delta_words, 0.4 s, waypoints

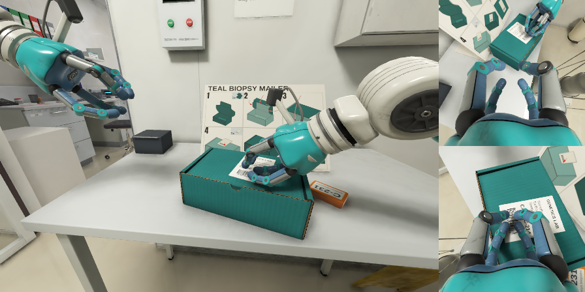R 67 146 271, -60 64 48, 80 54 27, 16, tips 0 -15 124, 14 0 123, 0 15 123, -15 0 123. L -182 23 290, 80 57 20, 56 -57 -60, 34, tips 0 24 123, 23 0 123, 0 -24 123, -24 0 123. Base. Head 6 21. Camera 1051, 0 35 94, 100 0 0

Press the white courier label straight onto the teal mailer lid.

R down 5 tipaway 0 close 1t500500499i500500500m500500500r500500500 L right 0 open 1t500500500i500500500m500500500r500500500 B500500500
